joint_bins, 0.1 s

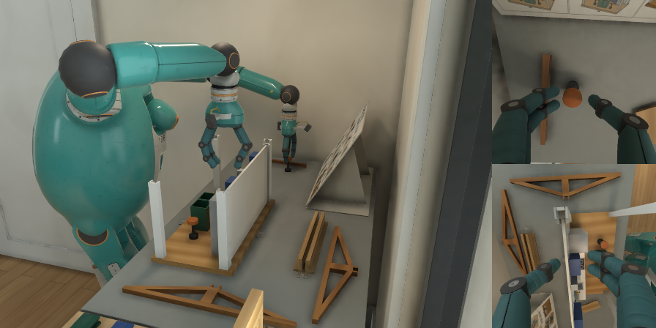R joints 98 103 -82 126 -71 86 67, 323 -353 243, 0 0 -100, -91 41 0, 40, tips 0 -29 145, 12 28 146, -12 28 146. L joints 86 39 -86 55 -83 75 -82, 590 198 48, 0 0 -100, -41 -91 0, 42, tips 0 30 146, 12 -29 146, -12 -29 146. Torso joints 488. Base. Camera 275 -1276 584, 10 93 -35, 99 -11 -1

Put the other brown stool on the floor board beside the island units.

128 128 128 128 128 128 128 81 128 128 128 128 128 128 128 128 128 128 128 128 127 128 128 127 85 128 128 128 128 128 128 128 128 128 128 128 128 128
